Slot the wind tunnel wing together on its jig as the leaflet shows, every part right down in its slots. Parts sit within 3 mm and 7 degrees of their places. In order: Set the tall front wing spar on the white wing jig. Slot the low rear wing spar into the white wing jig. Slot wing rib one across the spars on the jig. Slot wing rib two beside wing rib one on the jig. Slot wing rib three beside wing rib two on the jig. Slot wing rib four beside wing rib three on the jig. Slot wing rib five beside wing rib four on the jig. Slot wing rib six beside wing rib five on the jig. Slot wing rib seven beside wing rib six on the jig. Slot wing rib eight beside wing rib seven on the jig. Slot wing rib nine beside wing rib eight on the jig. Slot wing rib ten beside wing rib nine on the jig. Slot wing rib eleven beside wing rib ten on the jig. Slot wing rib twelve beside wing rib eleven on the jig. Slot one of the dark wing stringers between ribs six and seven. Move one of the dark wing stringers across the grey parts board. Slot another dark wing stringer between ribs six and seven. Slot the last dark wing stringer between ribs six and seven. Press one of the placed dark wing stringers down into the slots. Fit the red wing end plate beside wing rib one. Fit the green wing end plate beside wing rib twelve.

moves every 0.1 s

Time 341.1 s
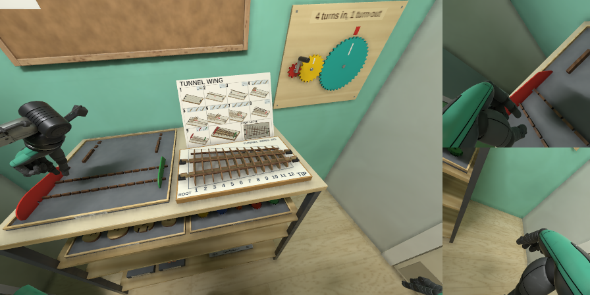C539 R621647255500600500525500597096t515488623i521606624m504606625r487607622l472604602e617540171 L370585322489599498599511501004t515467625i516440625m506456575r490460566l478461559e375538242 E515530

L445500490501485501500
L448502491501486500500
L454506492500487500500
L469513495500491501500
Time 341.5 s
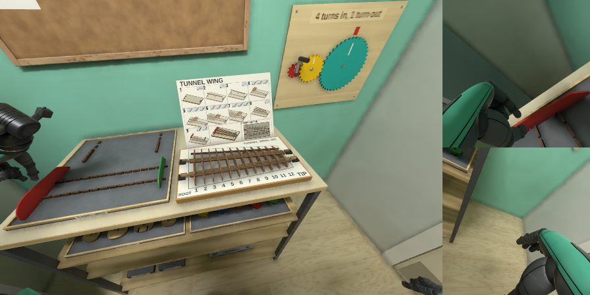C539 R621647255500600500525500597096t515488623i521606624m504606625r487607622l472604602e617540171 L348586318490599497597510521004t515467625i516440625m506456575r490460566l478461559e374537240 E515530

L486517498
L497512500
L500505500
hold
